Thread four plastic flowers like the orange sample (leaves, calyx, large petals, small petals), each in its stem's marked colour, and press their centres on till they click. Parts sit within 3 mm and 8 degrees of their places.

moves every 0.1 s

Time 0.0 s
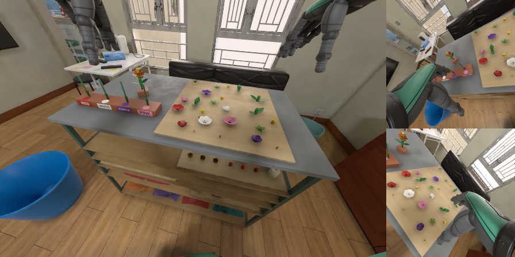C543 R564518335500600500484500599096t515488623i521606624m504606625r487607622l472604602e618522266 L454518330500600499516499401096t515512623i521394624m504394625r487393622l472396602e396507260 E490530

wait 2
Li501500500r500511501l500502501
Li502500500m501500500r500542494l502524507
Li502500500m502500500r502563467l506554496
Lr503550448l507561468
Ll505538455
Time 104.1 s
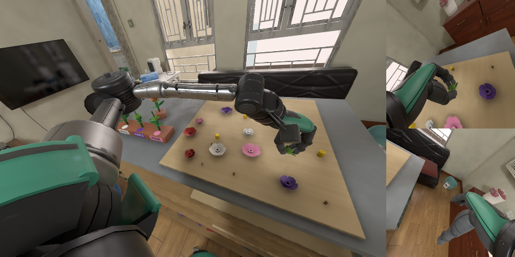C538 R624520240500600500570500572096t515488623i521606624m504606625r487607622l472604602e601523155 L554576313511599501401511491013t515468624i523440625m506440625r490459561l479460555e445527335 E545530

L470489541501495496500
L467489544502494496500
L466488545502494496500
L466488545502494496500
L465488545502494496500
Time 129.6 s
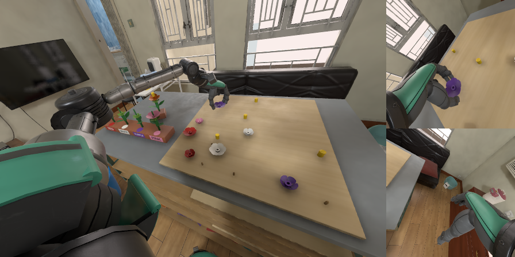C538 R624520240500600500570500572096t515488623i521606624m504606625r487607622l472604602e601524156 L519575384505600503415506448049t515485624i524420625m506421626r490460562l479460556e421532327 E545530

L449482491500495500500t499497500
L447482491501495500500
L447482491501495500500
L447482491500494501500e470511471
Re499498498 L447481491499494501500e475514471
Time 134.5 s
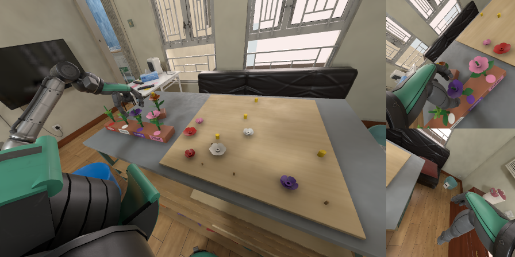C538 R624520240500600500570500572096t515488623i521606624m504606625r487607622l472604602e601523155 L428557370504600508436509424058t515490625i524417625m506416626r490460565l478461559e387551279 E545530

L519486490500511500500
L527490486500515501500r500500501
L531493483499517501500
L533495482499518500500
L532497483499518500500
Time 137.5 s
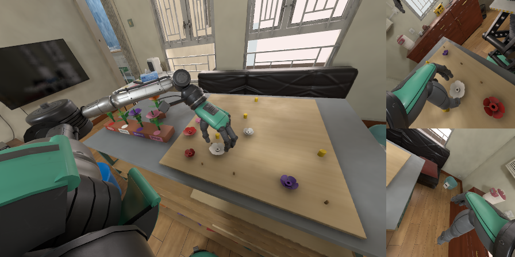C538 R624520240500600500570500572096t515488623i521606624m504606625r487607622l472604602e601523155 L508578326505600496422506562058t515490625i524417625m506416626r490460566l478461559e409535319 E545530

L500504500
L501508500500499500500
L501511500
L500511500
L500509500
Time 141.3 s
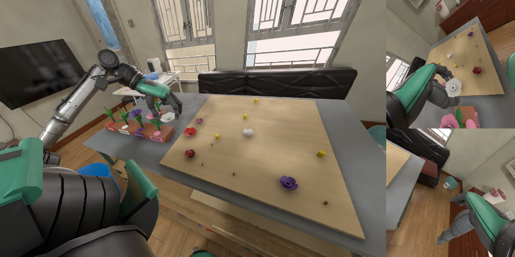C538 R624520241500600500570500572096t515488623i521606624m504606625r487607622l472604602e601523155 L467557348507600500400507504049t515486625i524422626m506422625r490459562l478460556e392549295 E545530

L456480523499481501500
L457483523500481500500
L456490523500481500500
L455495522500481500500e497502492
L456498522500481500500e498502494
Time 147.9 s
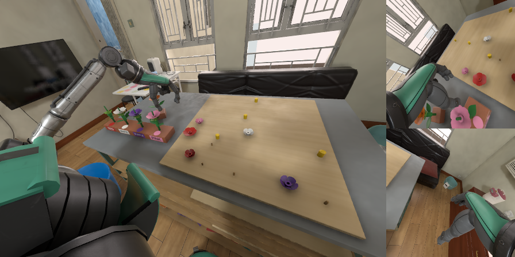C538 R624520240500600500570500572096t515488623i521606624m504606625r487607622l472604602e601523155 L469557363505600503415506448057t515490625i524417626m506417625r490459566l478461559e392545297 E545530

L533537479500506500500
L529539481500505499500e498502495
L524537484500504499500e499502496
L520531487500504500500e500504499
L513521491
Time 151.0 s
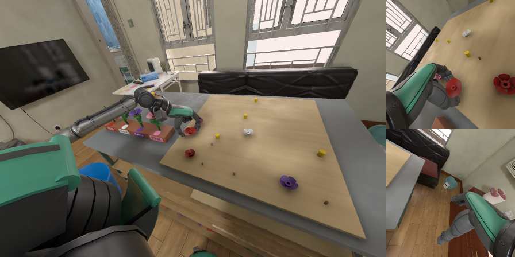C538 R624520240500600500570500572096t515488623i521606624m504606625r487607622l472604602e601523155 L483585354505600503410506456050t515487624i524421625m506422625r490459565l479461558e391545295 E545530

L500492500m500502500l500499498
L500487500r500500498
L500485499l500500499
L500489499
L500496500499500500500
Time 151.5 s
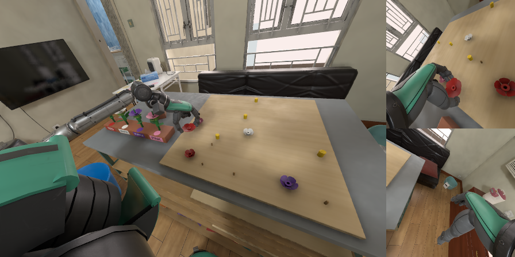C538 R624520240500600500570500572096t515488623i521606624m504606625r487607622l472604602e601523155 L483579354505600503411506456049t515486624i523422626m506422625r490459562l479460556e391545295 E545530

hold
hold
hold
hold
L495492501500499500500
L490482503
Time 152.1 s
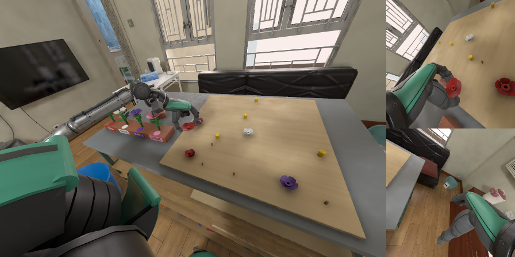C538 R624520240500600500570500572096t515488623i521606624m504606625r487607622l472604602e601523155 L482577355505600502411505455049t515486624i523422626m506422625r490459562l479460556e391545295 E545530

L482471506500498500500e499507496
L476464508501497500500
L471458509500496500500
L468457511500496500500
L463462513500496500500
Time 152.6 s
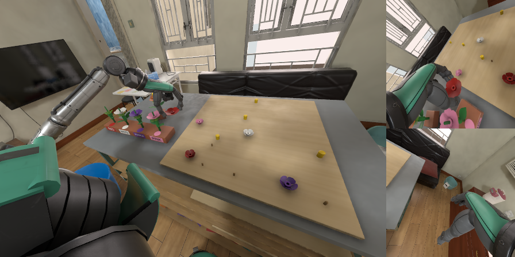C538 R624521241500600500570500572096t515488623i521606624m504606625r487607622l472604602e601523155 L469558360506600503414507450049t515486624i523422626m506422625r490459562l479460556e391547294 E545530

L457470515500495500500e500503499
L450482517500494500500e498505494
L447491518500493500500e497506491
L445496519500493500500e497502492
L446498519501493501500e498502494
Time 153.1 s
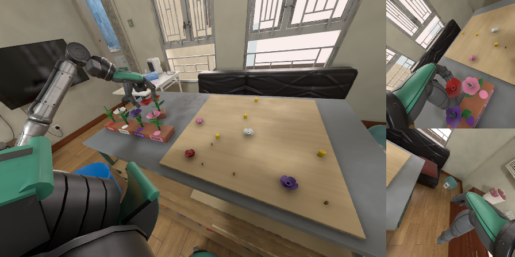C538 R624520240500600500570500572096t515488623i521606624m504606625r487607622l472604602e601523155 L445550368506600504419507442049t515486624i523422626m506422625r490459562l479460556e390548291 E545530

L446499519501493501500e499501497
L446498519501494501500e500500500
L446499519500494500500
L446500519500493500500
L446499519501493501500
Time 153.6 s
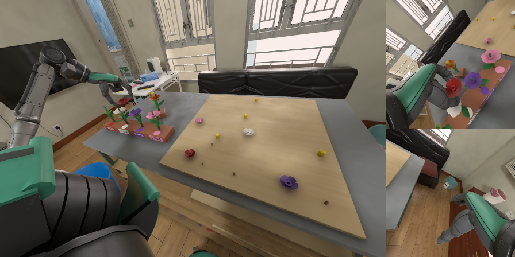C538 R624520240500600500570500572096t515488623i521606624m504606625r487607622l472604602e601523155 L417550378506600505427508433049t515486624i523422626m506422625r490459562l479460556e390547291 E545530

L446499518501493501500
L446499519501493501500
L447499519501493501500
L452499517501494501500
L460501514501495501500
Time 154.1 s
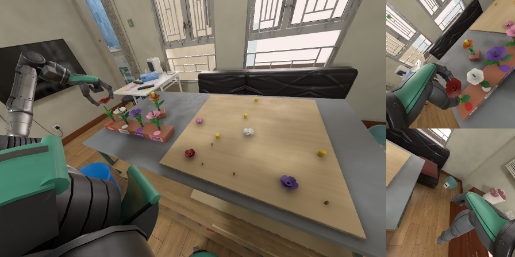C538 R624520240500600500570500572096t515488623i521606624m504606625r487607622l472604602e601523155 L387550388505600507435509424049t515486624i523422626m506422625r490459562l479460556e392541298 E545530

L474505510500497501500
L486507506500498501500
L495505502
hold
hold
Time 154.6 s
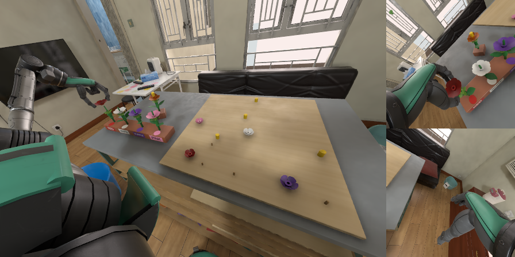C538 R624520240500600500570500572096t515488623i521606624m504606625r487607622l472604602e601523155 L382552390504600507437508423049t515486624i523422626m506422625r490459562l479460556e394539301 E545530

hold
L500502502
L500504503
L501505502
L501504500e500505501
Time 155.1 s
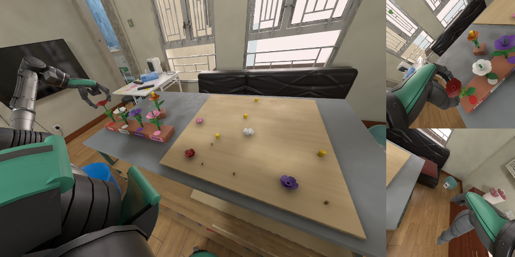C538 R624520240500600500570500572096t515488623i521606624m504606625r487607622l472604602e601523155 L382554391504600507437508423049t515486624i523422626m506422625r490459562l479460556e394539301 E545530

L500504499
L500504500
L500505500
L500507500
L500511500
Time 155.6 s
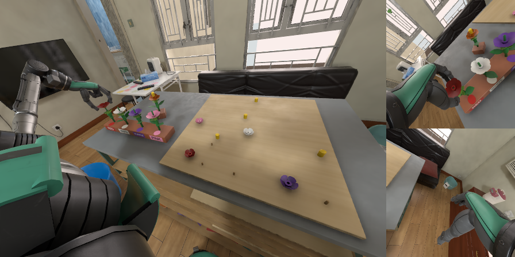C538 R624520240500600500570500572096t515488623i521606624m504606625r487607622l472604602e601523155 L382557391504600507437508423049t515486624i523422626m506422625r490459562l479460556e394541301 E545530

L500513500
L500511500
L499508500
hold
hold
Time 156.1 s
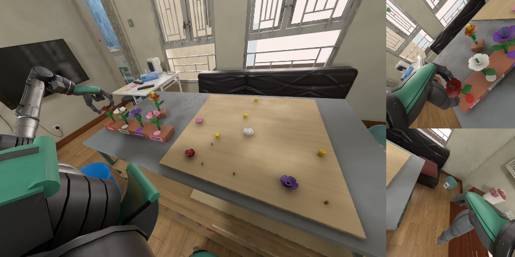C538 R624520240500600500570500572096t515488623i521606624m504606625r487607622l472604602e601523155 L382561391504600507437508422049t515487624i523422626m506422625r490459562l479460556e393542299 E545530

hold
Lt500498500i500501500m500501500
Lt501500500i500501500m500501500
Lt500501500i500499500m500499500
Lt500502500i500498500m500498500
Lt500502500i500497500m500497500
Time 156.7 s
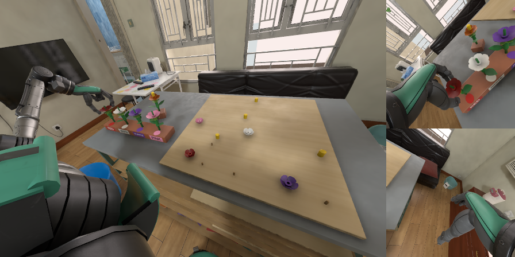C538 R624520240500600500570500572096t515488623i521606624m504606625r487607622l472604602e601523155 L382561391504600507437508422052t516488624i523420626m506421625r490459562l479460556e393542299 E545530

Lt500503500i500497500m500497500
Lt500501500i500497500m500496500r500500502l500500501
Ll500500502
L501495499r500500502l500501503
L502487499r500500502
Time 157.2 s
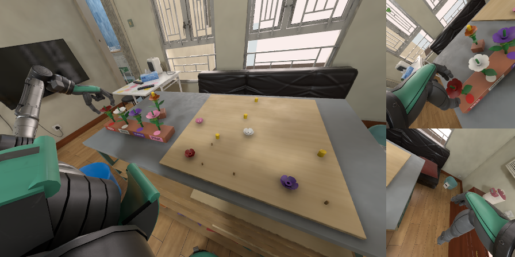C538 R624520240500600500570500572096t515488623i521606624m504606625r487607622l472604602e601523155 L382560391504600507437508423058t516490624i524417626m506417625r490459564l478461558e393542299 E545530

L508482499500501500500t499494500i500505500m500505500r500500502
L518484497500503500500
L530488494500505501500m500505500
L542491492499506501500t501500500i500501500m500501500
L550491492499507500500t500497500i500502500m500502500r500500499l501500499
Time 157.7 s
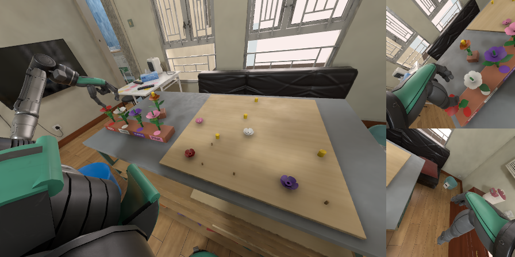C538 R624520240500600500570500572096t515488623i521606624m504606625r487607622l472604602e601523155 L397553388503600507432507427048t515485624i523422626m506422625r490459566l478461559e392542297 E545530

L554492491499507500500t500499500i500503500m500503500r500500501l501500500
L555493490499508500500t500498500i500502500m500502500r500501500
L555494490499508500500t500497500i500503500m500502500r500500499l500500499e502504501
L555494491499508500500t500499500i500502500r499500500l500500501e503503504
L556495491499508500500i500500499r500500501l500500501e503499506
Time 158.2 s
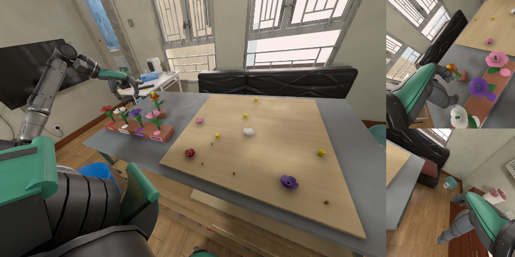C538 R624520240500600500570500572096t515488623i521606624m504606625r487607622l472604602e601523155 L425550383503600505422505437041t515481624i523426626m506425625r490460565l479461559e392544297 E545530

L556497490499508500500i500499500r500500501e503497506
L555500490499508500500e504497508
L553505491500508500500e504498507
L551515492499507500500e503497506
L550522492499507500500e504498506
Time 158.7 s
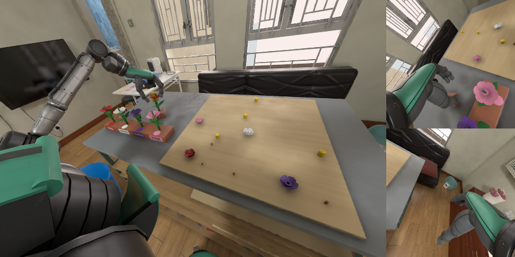C538 R624520240500600500570500572096t515488623i521606624m504606625r487607622l472604602e601523155 L453553378502600503414503448042t515482624i523424626m506425625r490460566l479461560e394542300 E545530

L549526491499507500500
L549526491500507499500
L548526492500507499500
L548526492499507500500
L548526492499507500500
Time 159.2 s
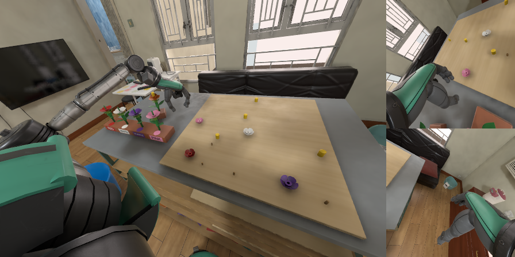C538 R624520240500600500570500572096t515488623i521606624m504606625r487607622l472604602e601523155 L478567374502600501409502460042t515482624i523424626m506425625r490460566l479461560e397540306 E545530

L545525492500506500500
L538522493500505500500
L528518495500504500500
L517514497
L507509499
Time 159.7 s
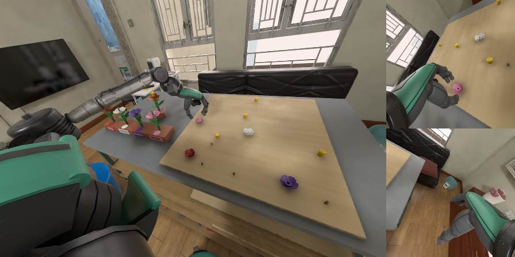C538 R624520240500600500570500572096t515488623i521606624m504606625r487607622l472604602e601523155 L493577371501600501406502466042t515482624i523424626m506425625r490460566l479461560e403537313 E545530

L502504499
hold
hold
hold
L500504501
L500508501
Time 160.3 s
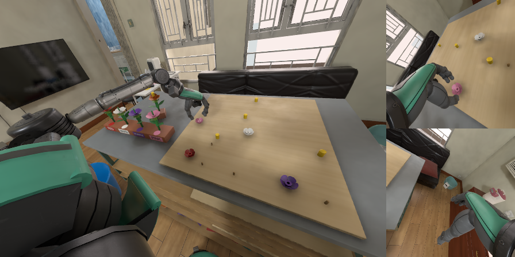C538 R624520240500600500570500572096t515488623i521606624m504606625r487607622l472604602e601523155 L494578371502600501406502466042t515482624i523424626m506425625r490460566l479461560e403537313 E545530

L500511500
L500511500
L500508500
L500505500
L500503500
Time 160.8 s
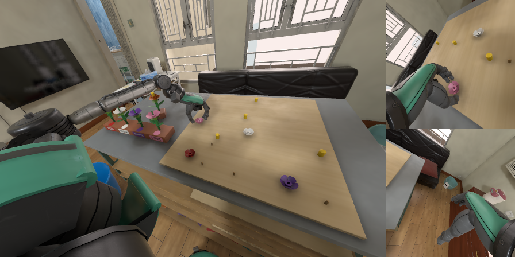C538 R624520240500600500570500572096t515488623i521606624m504606625r487607622l472604602e601523155 L494583371502600501406502466042t515482624i523424626m506425625r490460566l479461560e403537313 E545530

hold
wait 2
L500500499
L499501499t500498500i500504500m500503500
L499501500t500495500i500506500m500505500
Li500506500m500505500
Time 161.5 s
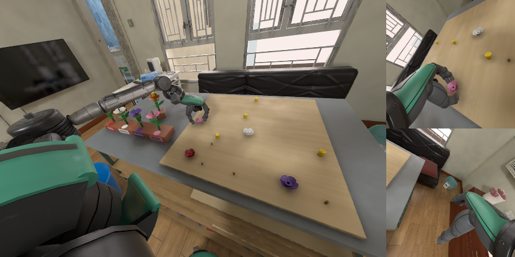C538 R624520240500600500570500572096t515488623i521606624m504606625r487607622l472604602e601523155 L494584371502600501406502466039t515481624i523427626m506427625r490460566l479461560e403537313 E545530

Lt500496500i500505500m500505500
Lt500499500i500502500m500501500
Lt500497499i500502499m500501499r500500498l500500499
L500499500r500500497l500500498
L500496500t500495499i500503499m500502499l501500497
L500492500m500502500r500499498
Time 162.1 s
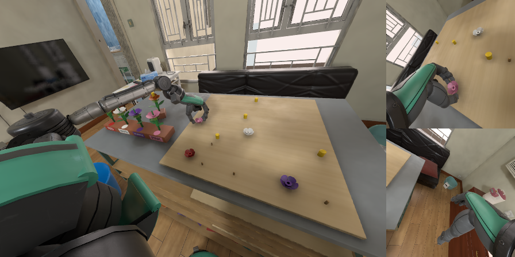C538 R624520240500600500570500572096t515488623i521606624m504606625r487607622l472604602e601523155 L494583371502600501406502466033t515478624i524431625m506431625r490460564l479461558e403537313 E545530

L500487499
L500485499r500499498l500499499
L500489500
hold
hold
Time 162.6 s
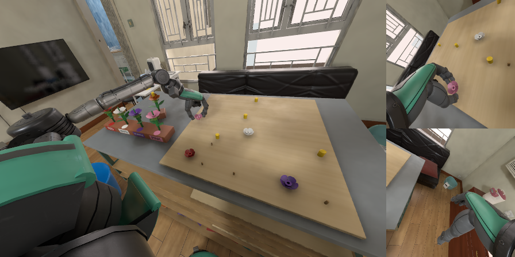C538 R624520240500600500570500572096t515488623i521606624m504606625r487607622l472604602e601523155 L494578371502600501406502466032t515478624i524431625m506431625r490459561l479460556e403537313 E545530

hold
L494493498500498500500
L488486496500495500500
L479480494500492500500e487508485
L471476492501490500500e485511480
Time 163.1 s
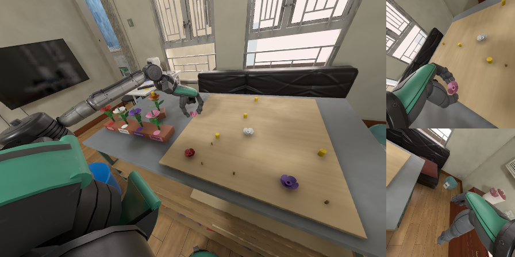C538 R623519240500600500570500572096t515488623i521606624m504606625r487607622l472604602e601522155 L487572369502600501409502458032t515478624i524431625m506431625r490459561l479460556e400537310 E545530

L464472491501487500500e482512475
L461468490501486500500t501496500e483510474
L459467488501486501500e486511474
L459468488501485501500
L458470489501485500500
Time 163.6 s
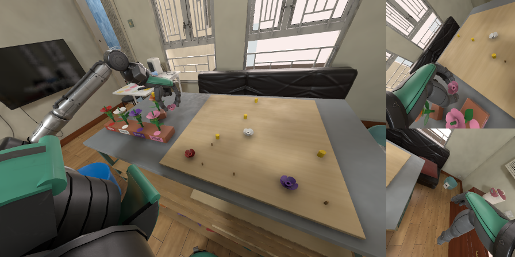C538 R624520240500600500570500572096t515488623i521606624m504606625r487607622l472604602e601523155 L467556364501600505423504437032t515478624i524431625m506431625r490459561l479460556e392544297 E545530

L458475489500485500500
L462482490500487501500
L468489491500489501500e494509482
L478498494500492501500e496508486
L488504497500495500500e497506489
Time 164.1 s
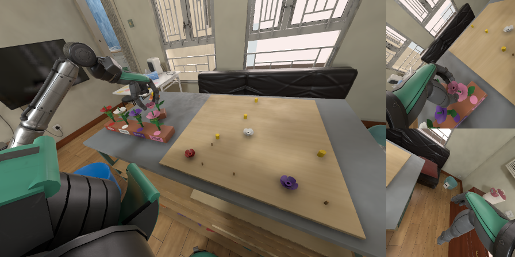C538 R624520240500600500570500572096t515488623i521606624m504606625r487607622l472604602e601523155 L451550360500600506436504423032t515478624i524431625m506431625r490459561l479460556e388549287 E545530

L496505499e499504495
Le499502498
hold
hold
L500501501
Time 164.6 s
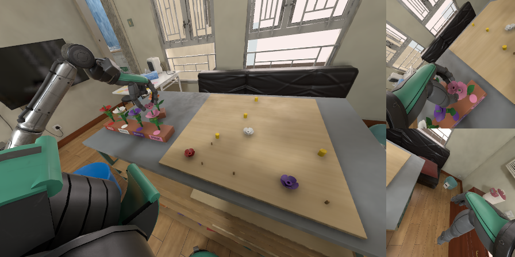C538 R623519240500600500570500572096t515488623i521606624m504606625r487607622l472604602e601523155 L450551359500600506437504422032t515478624i524431625m506431625r490459561l479460556e388548285 E545530

L499505501
L499506500
L500505500
L500504500
L500504500
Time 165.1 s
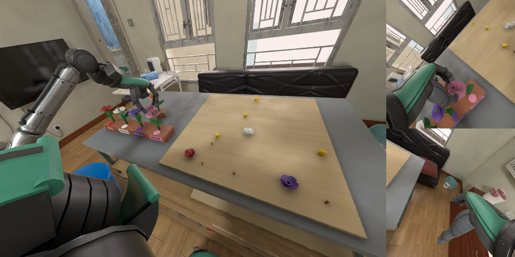C538 R623519240500600500570500572096t515488623i521606624m504606625r487607622l472604602e601523155 L450553360500600505437504422032t515478624i524431625m506431625r490459561l479460556e387549284 E545530

L500506500
L500507500
L500506500
L500505500
L500505500
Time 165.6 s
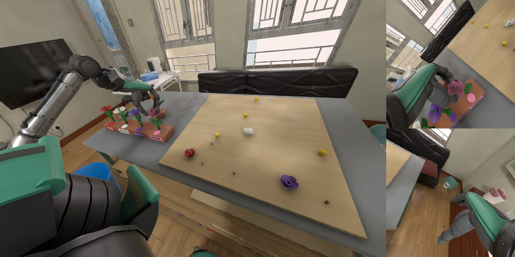C538 R623519240500600500570500572096t515488623i521606624m504606625r487607622l472604602e601523155 L450557360500600505437504422032t515478624i524431625m506431625r490459561l479460556e387549282 E545530

L500505500
hold
hold
hold
Lt501498500i500501500m500501500
Lt500499500i500500501m500501500
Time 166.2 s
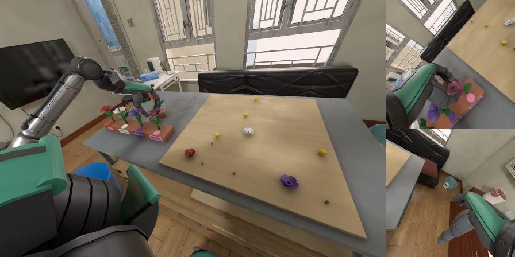C538 R623519240500600500570500572096t515488623i521606624m504606625r487607622l472604602e601523155 L450558360500600505437504422033t516479625i524430625m506431626r490459561l479460556e387549282 E545530

Lt500501500i500499500m500499500
Lt500502500i500498500m500498500
Lt500503500i500498499m500497500
Lt500503500i500497500m500497500
Lt500501500i500497500m500496500r500500502l500500502
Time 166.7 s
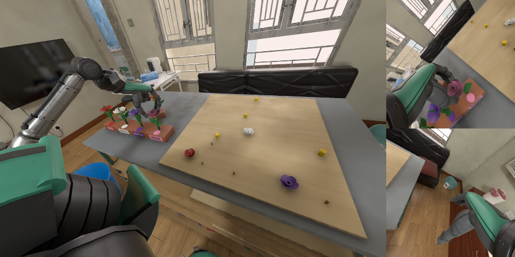C538 R623519240500600500570500572096t515488623i521606624m504606625r487607622l472604602e601523155 L450558360500600505437504422039t515482625i524427625m506427626r490459562l479460556e387549282 E545530

hold
Lr500500502l500501502
Lr500500502
L500495500l500500501
L502487500l500500501
L509483501i500499500r500501501
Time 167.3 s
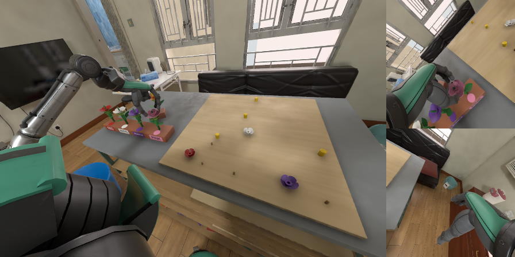C538 R623519240500600500570500572096t515488623i521606624m504606625r487607622l472604602e601523155 L450556360500600505437504422041t515482625i524426625m506425626r490459565l478461559e387549283 E545530

L519486503500499500500e505493519
L532494506500498500500e508491526
L544501507500498500500
L552507508500498500500
L555508507500497500500
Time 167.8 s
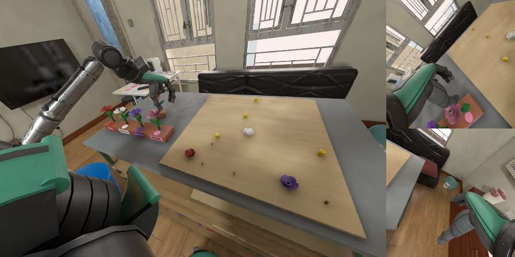C538 R624520240500600500570500572096t515488623i521606624m504606625r487607622l472604602e601523155 L468554363500600505439504421042t515482625i524425626m506425626r490460566l478461559e392543297 E545530

L555508506500497499500
L555508504500497499500
L555509501500497499500
L556509497500497500500
L555510493500497499500
